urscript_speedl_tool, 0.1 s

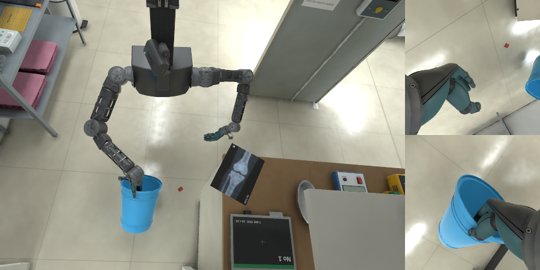R -191 1537 272, -2 64 -77, 2 77 64, 0, tips 14 41 124, 18 53 125, 3 54 124, -12 55 120. L 262 1585 716, -99 9 -8, -9 -100 3, 39, tips 15 -19 124, 21 -73 126, 4 -73 125, -12 -74 122. Base. Camera 1910, 13 90 42, 99 -15 0

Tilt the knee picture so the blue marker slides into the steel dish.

speedl(in_tool([0.002, 0.063, 0.016, 0.17, -0.01, 0.01]), a=5) # right
rq_move(254) # right
set_thumb([0.000, 0.000, 0.000]) # right
set_index([0.000, 0.000, 0.000]) # right
set_middle([0.000, 0.000, 0.000]) # right
set_ring([0.000, 0.000, 0.000]) # right
speedl(in_tool([0.000, 0.000, 0.000, 0.00, 0.00, 0.00]), a=5) # left
rq_move(150) # left
set_thumb([0.000, 0.000, 0.000]) # left
set_index([0.000, 0.000, 0.000]) # left
set_middle([0.000, 0.000, 0.000]) # left
set_ring([0.000, 0.000, 0.000]) # left
set_base([0.000, 0.000, 0.00])
